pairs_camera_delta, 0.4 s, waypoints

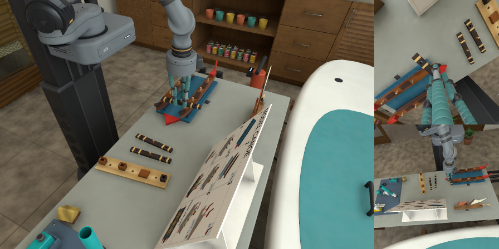R -24 -87 917, -3 73 68, -33 64 -70, 27. Base. Camera 685, 2 -73 -68

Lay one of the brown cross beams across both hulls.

position x=-2 y=-59 z=+78 rotation rx=+0.0 ry=+4.1 rz=+3.7 grip=-27 | base forward=+0 left=+0 turn_left=+0.0
